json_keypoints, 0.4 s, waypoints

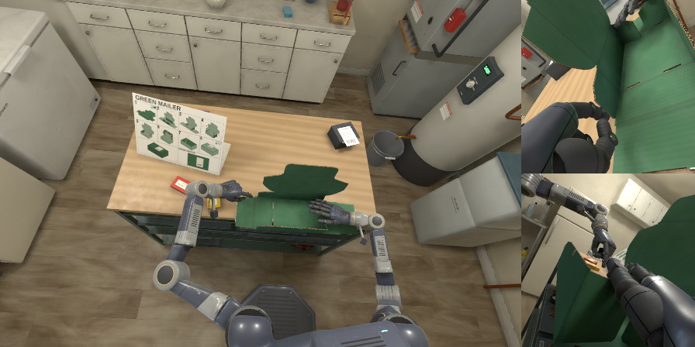R 495 -93 893, -1 64 -77, 27 74 62, 31, tips 57 103 74, 27 143 97, 4 154 102, -17 145 97, -40 123 85. L 559 288 921, 8 -19 -98, -38 90 -20, 0, tips 33 -78 94, 28 -110 121, 5 -40 64, -10 -37 59, -22 -38 54. Base. Camera 158 255 1972, 45 -6 -89, 5 -99 9
{"right": {"points": [495.6, -169.5, 985.2, 487.8, -111.3, 877.5, 501.3, -73.8, 908.6], "thumb": [57.2, 102.8, 73.6], "index": [26.7, 143.4, 96.7], "middle": [4.4, 153.5, 101.7], "ring": [-17.1, 145.1, 97.1], "little": [-39.8, 123.1, 84.9]}, "left": {"points": [549.0, 309.9, 1038.4, 554.7, 296.7, 918.8, 562.3, 278.6, 922.9], "thumb": [33.1, -77.9, 94.4], "index": [28.3, -110.0, 121.4], "middle": [5.4, -40.2, 64.3], "ring": [-9.7, -37.4, 58.9], "little": [-22.2, -37.7, 54.1]}, "base": [0.0, 0.0, 0.000]}

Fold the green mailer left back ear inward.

{"right": {"points": [500.1, -169.7, 971.9, 488.6, -112.2, 864.2, 503.6, -74.2, 895.0], "thumb": [53.3, 102.5, 77.5], "index": [27.1, 143.8, 96.6], "middle": [4.3, 153.5, 101.7], "little": [-43.9, 115.7, 91.1]}, "left": {"points": [580.5, 268.9, 1018.8, 586.1, 256.3, 899.2, 593.8, 238.3, 903.1], "thumb": [33.5, -77.9, 94.2], "index": [28.1, -109.5, 121.3], "middle": [5.4, -40.3, 64.2], "ring": [-9.5, -37.6, 59.6], "little": [-22.1, -37.8, 54.0]}, "base": [0.0, 0.1, 0.000]}
